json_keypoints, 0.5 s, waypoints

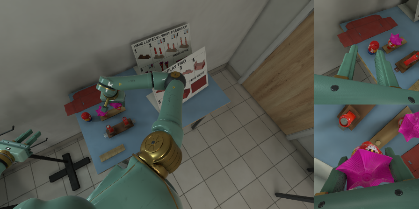R 399 -331 193, 0 -1 -100, 80 59 0, 60. L 529 19 299, 38 -76 -54, -89 -45 1, 30. Base. Camera 23 -175 997, 24 -33 -91, -78 -63 3
{"right": {"points": [398.7, -329.0, 313.1, 367.0, -354.5, 193.3, 431.5, -306.8, 193.0]}, "left": {"points": [483.9, 110.0, 363.7, 506.8, 8.1, 299.5, 551.3, 30.5, 299.2]}, "base": [0.0, 0.0, 0.000]}

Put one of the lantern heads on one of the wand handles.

{"right": {"points": [347.4, -308.3, 326.7, 343.4, -344.6, 207.1, 351.2, -274.8, 206.3]}, "left": {"points": [484.1, 109.6, 363.0, 507.4, 7.5, 299.4, 551.8, 29.9, 299.1]}, "base": [0.2, 0.4, 0.000]}
